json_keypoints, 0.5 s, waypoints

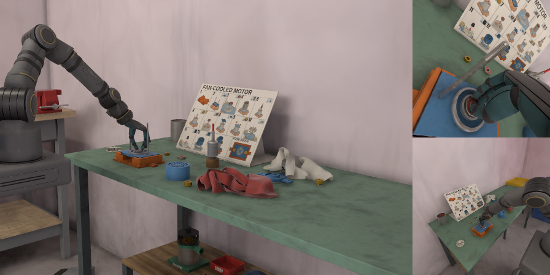R 539 73 56, 0 1 -100, 91 -41 0, 7, tips 13 31 103, 20 53 105, 5 49 103. Base. Camera -517 -1427 463, 67 72 -20, 73 -68 1
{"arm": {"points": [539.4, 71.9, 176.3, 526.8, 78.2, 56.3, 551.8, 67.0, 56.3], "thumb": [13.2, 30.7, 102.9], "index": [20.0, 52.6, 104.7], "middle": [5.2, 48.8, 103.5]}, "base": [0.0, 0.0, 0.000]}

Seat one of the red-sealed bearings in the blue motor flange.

{"arm": {"points": [538.7, 71.9, 201.6, 523.7, 78.4, 81.6, 552.9, 65.3, 81.5], "thumb": [13.2, 27.0, 105.0], "index": [19.5, 51.6, 105.5], "middle": [5.2, 52.0, 105.5]}}
